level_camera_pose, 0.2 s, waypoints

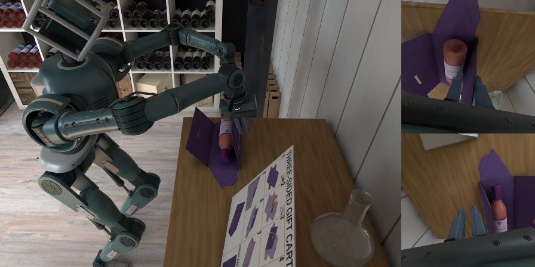R 134 654 805, 26 96 4, -96 25 12, 13. L 122 712 1038, 15 83 -54, 96 -26 -13, 23. Base. Camera 834, -1 64 77, 100 1 0
R533664451526596504404525512013 L531678510515583446596474487023 B500500500

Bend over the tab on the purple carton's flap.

R534662463527596505404526512013 L533677509515583446596474487016
